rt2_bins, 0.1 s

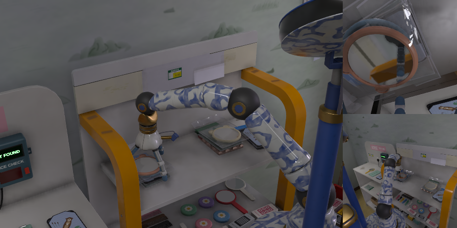R 544 287 56, 1 -1 -100, -55 84 -1, 142, tips 0 -92 141, 79 46 141, -80 46 141. Base. Camera -607 900 950, 75 -46 -47, -53 -85 -2

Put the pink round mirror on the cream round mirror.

0 128 128 126 128 128 128 0 128 131 129 126 127 129 131 127 128 128 128 128
